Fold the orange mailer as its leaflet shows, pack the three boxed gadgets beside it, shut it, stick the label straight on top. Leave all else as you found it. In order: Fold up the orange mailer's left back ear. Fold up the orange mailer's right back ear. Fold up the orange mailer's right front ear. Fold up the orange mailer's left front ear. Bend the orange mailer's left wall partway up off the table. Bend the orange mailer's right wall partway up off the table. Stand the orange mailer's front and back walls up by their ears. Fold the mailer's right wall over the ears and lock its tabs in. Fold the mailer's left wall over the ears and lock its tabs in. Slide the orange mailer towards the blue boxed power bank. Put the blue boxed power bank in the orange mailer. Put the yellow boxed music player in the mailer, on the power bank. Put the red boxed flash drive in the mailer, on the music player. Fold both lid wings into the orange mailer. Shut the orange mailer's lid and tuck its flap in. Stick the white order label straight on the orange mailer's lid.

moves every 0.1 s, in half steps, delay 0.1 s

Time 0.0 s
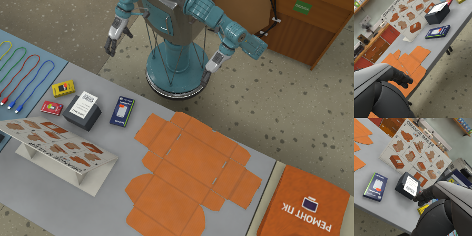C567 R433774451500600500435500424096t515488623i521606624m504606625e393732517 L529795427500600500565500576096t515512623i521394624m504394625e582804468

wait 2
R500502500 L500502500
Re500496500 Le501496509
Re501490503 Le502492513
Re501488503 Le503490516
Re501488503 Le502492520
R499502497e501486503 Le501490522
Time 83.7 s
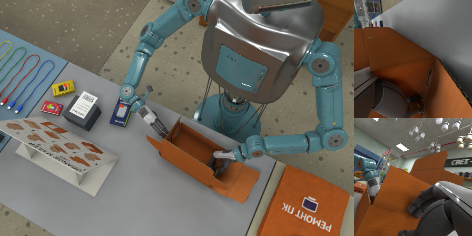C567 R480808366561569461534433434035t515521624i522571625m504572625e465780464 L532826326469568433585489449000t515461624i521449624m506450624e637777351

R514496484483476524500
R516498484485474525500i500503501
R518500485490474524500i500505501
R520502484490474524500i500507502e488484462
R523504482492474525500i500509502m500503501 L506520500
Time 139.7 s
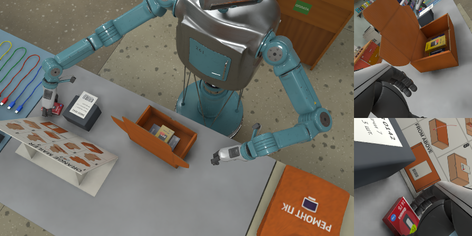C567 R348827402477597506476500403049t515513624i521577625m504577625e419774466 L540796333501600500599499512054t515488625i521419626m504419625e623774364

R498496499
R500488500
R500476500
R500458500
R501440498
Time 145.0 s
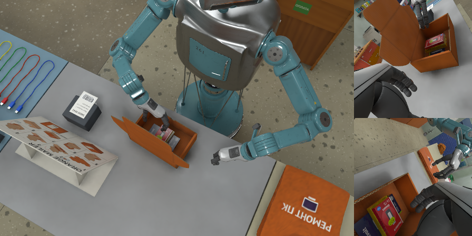C567 R462792376490593464596500472067t515505625i521587625m504587625e430783453 L540796333501600500599499512054t515488625i521419626m504419625e623774364

R444468540486468504500
R478488514
hold
hold
hold
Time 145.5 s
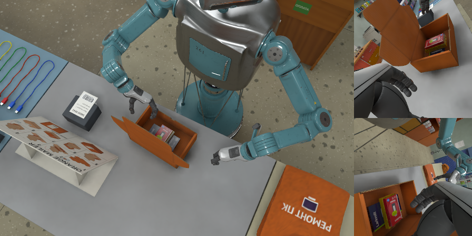C567 R457789379493591460598500482067t515505625i521587625m504587625e425781458 L540796333501600500599499512054t515488625i521419626m504419625e623774364

hold
R500496500 L500496500
R499482502499500502500e504482501 L500482500499500502500e503482503
R501464503e504462506 L499464502e503462505
R501450503e504446506 L501450503e501452504
R500446500e503444503 L502446501e497454503
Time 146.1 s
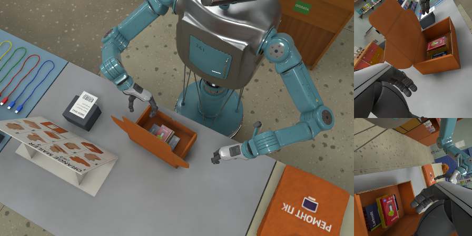C567 R458782379492591459598501482067t515505625i521587625m504587625e426774459 L540789333500600500599500513054t515488625i521419626m504419625e623767364

R499452497e503448503 L500452500e497456503
R500460500e504454506 L498460499e497460503
R500464500e504458506 L500464500e496462505
R500466500e506458506 L500464500e498462506
R500476500e508462509 L501474498e499464508
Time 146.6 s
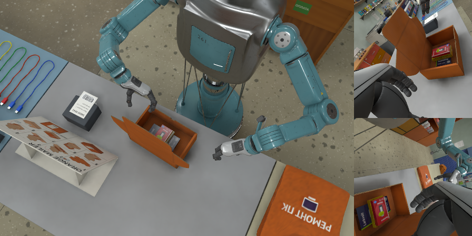C567 R457770379492591459598501482067t515505625i521587625m504587625e427761459 L540777333500600500599500512054t515488625i521419626m504419625e622756365

R498490499
hold
L498502499
hold
hold
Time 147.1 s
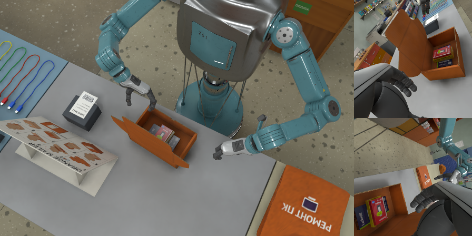C567 R457769379492591460598501482067t515505625i521587625m504587625e428758460 L540776333500600500599500512054t515488625i521419626m504419625e622754366

R463494509487474500500t501502500i500496500m500497500 L478492509487528500500
R427492511477448501500t501504500i500494500m500495500 L455488514477556501500
R413494502475446498500 L442486516472568501500
R423496484480458497500t500504500m500496500 L444486515473568506500
R441500461487476500500t499500500m501500500 L449486514473568510500
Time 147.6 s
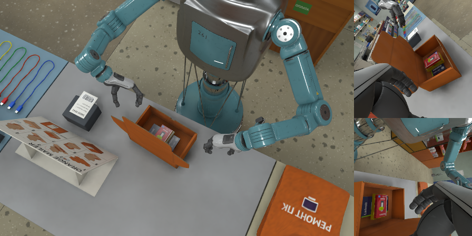C567 R442768379510583445599499516058t515509625i521582625m504583625e426754460 L529773335494598482595500468054t515488625i521419626m504419625e612755362

R457502447496492501500t500505500i500496500m500498500 L451486515475568513500
R475504462t500501500i501500500m500499500 L451486515476568515500
Rt500504500i500498500m500498500 L449486512478568520500
Rt500501500i500502500m500500499 L450488510482568523500
Rm500501500 L451488509483566524500
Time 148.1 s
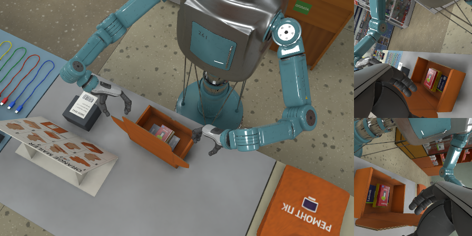C567 R436768371512582444598499520053t515512625i521580625m504581625e428749452 L515769339464590475557501418054t515488625i521419626m504419625e598756359

R501500498m500501500 L448490497488562523500
L447492482491552520500
L450498460494530511500
L457504445497510503500
L475504462
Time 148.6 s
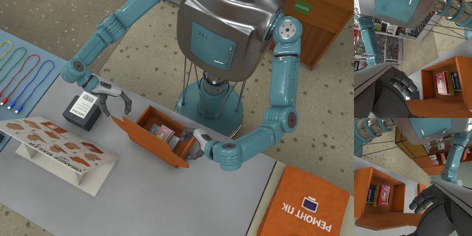C567 R436768371512582444598500520054t515512625i521581625m504582625e428749452 L501768332445582487523500403054t515488625i521419626m504419625e580750356

L492502485
hold
hold
hold
hold
R495518496499494502500t500505500i500495500m500495500 L496516494499506502500t500496500i500505500m500505500
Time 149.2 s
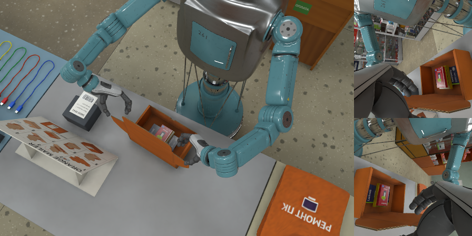C567 R436768371512582444598500520054t515512625i521581625m504582625e428749452 L500768331445582486524500403054t515488625i521419626m504419625e578749356

R492536493497490501500 L493534489501512503500
R492546493i500495500m500495500 L493546489501510503500i500505500m500505500
R497546497t500504500i500495500m500495500 L496546494500504500500t500496500i500505500m500505500
R500538500t500504500i500496500m500495500 L498538499t500496500i500505500m500505500
R500530500t500504500i500496500m500495500 L500528500t500495500i500505500m500505500
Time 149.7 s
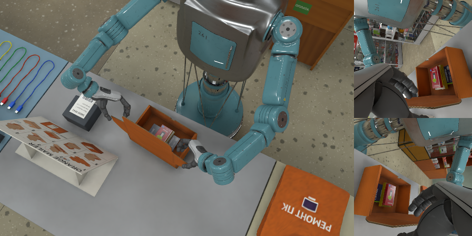C567 R435778370514582444597500524042t515518625i521575625m504575625e430752451 L498778329443582490517501402042t515483625i521425626m504425625e574751357

R498518499t500504500i500496500m500495500 L501520498t500495500i500506500m500505500
R500508500t500505500i500496500m500495500 L500510500t500495500i500506500m500505500
R500502500t500505500i500496500m500495500 L500502500t500495500i500506500m500505500
Rt500505500i500496500m500495500 Lt499494500i500506500m500505500
R500500500t500505500i500496500m500495500 Lt499494500i500506500m500505500
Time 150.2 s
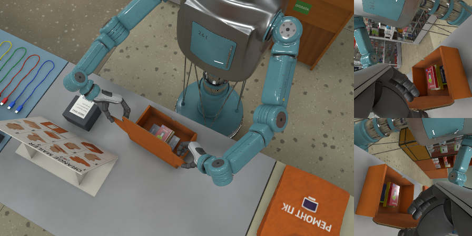C567 R434781370514582444597500524027t515525625i521568625m504567625e430753451 L498781329443582490517500402026t515475625i521435626m504434625e574752358

R502500501t500505500i500496500m500495500 L502500501t500494500i500506500m500505500
R503500503t500505500i500496500m500495500 L503500503t500494500i500506500m500505500
R504500506t500505500i500496500m500495500 L503500505t500494500i500506500m500505500
R506500506500504500500t500500499i500496500m500495500 L501500509500496500500t500499500i500506500m500500499
R508500507500508500500i500496501m500495500 L502500511500492500500i500506499m500499499
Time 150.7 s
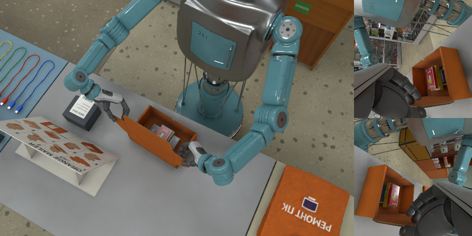C567 R435781371513582444597500524016t515530625i521563625m504560626e430754453 L499781329443582490518500402013t515469625i521443626m504439626e576753358

R510500508500512500500i500496500m500500499 L502500513500486500500t500496499m500502499
R512500508500518500500i500495500 L503500516500482500500t501488497i499505498m500504499
R516500510500526500500t500501500i500493499 L502500520500476500500t502482495i499507497m500507499
R518500508500530500500t500501500 L499500521500470500500t502485495i499505497m500506498
R521500507500534500500t500501500i500495500 L495500520500466500500t501486495i500505497m500508497
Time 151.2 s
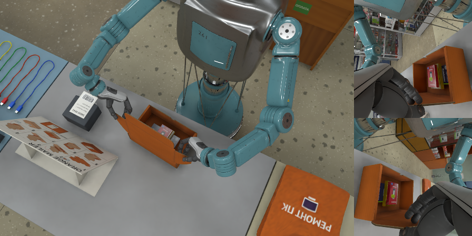C567 R438781373501582443600501504016t515526624i521554625m504560625e428760461 L500781334447582479537500407004t515464624i521450624m504440625e585759360

R522500503501536498500t500502500i500498500m500501500 L494500519499464502500t501484494i500506497m500508496e540520512
R523500501501536498500t501512497i500496498m500498499 L493500521499462502500t502482493i500508496m500509496
R525502500498538499500t502523494i499490495m500495498 L490498522500462500500t502480492i499509496m501509496
R523502499498538499500t504529491i499487493m500492497 L489498521502462501500t502478491i499510495m501510496
R524500498500536500500t503522493m500492497 L485498520502462501500m501508496
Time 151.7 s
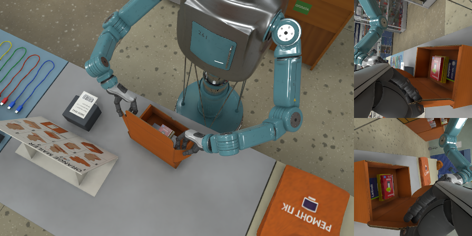C567 R443781374482582445595500470003t514535623i520547622m504558624e429766470 L498781338457582462566500425000t516462623i521451623m505444624e593764363

R523500493500536500500t503519493i500490495m500491497 L485500518500462500500i498512495m500506498
R525500489500538500500i500489495 L484500516500462500500t501478491
R523502489500538500500t503520492 L480500514500464500500i498513494m500503499
R521502488498538499500t503521492i497489495 L479498512500464500500
R517500487498536499500i501487494m500497499 L482498511500464500500
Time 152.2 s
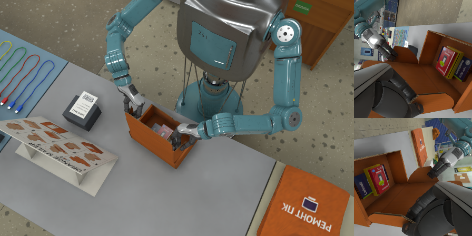C567 R448781372466582453582501442000t513535623i518547623m504552622e432770470 L495782341471582451586500449000t515462623i517450624m505447623e591768366

R513500487500530500500t505522492 L485498508499468502500
R507502492500518500500i500487494m500498500 L490498505499480502500
R506502496
Lt502479492i502514493m500502499
R501504498502500501500
